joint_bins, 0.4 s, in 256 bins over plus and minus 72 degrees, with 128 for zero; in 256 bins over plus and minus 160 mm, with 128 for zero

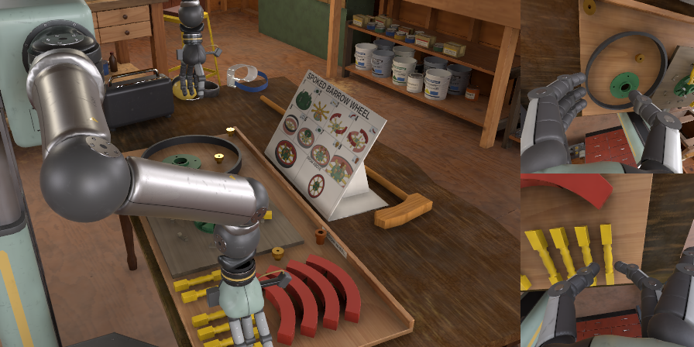R joints 89 98 -121 121 -61 -17 -161, 274 -479 820, 0 -1 -100, -1 -100 1, 21, tips 0 -20 145, 23 102 129, 0 19 147, -23 98 133. L joints 118 66 -133 97 -69 23 -148, 476 408 958, -7 -23 -97, 6 -97 23, 64, tips 0 42 145, 23 -39 147, 0 -39 147, -23 -39 147. Torso joints 768. Base. Camera 20 -1168 1587, 34 80 -49, 92 -40 0

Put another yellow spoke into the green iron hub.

123 125 123 123 139 127 124 43 128 128 128 128 128 128 128 128 128 128 128 128 128 128 128 128 128 128 128 130 128 128 128 128 128 128 128 128 128 128 128 128 128 128 128 128
